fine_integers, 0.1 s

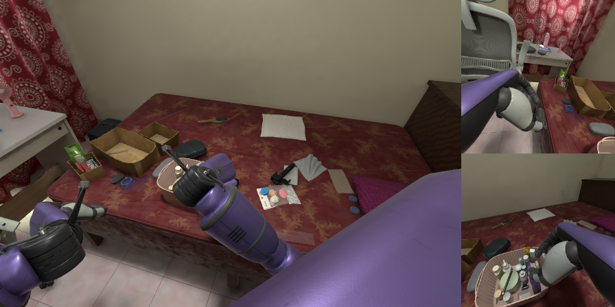R 741 -260 207, 61 11 -79, 17 -99 -1, 23, tips 27 47 217, 28 116 219, 11 76 120, -17 72 105, -38 70 95. L 773 156 225, 58 -41 -70, -58 -81 0, 3, tips 29 -61 196, 31 -104 198, 11 -76 129, -17 -71 115, -37 -68 104. Camera 142 -42 860, 66 -38 -65, -49 -87 1
74112,-26007,20723,-29042,-2395,-10003,2253,2749,4718,21708,2750,11597,21921,1148,7587,11998,-1709,7157,10493,-3818,7021,9503,77324,15574,22533,25736,-8261,10736,291,2902,-6069,19568,3068,-10382,19802,1127,-7579,12930,-1739,-7057,11536,-3714,-6824,10408

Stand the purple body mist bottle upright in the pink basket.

74557,-30972,22285,-28817,-2672,-10538,2291,2704,4683,21708,2697,11689,21915,1048,7587,12898,-1709,7057,10993,-3618,6721,10003,77317,15553,22571,25748,-8261,10738,214,2900,-6076,19565,3125,-10247,19774,1115,-7607,12972,-1752,-7058,11560,-3652,-6831,10403
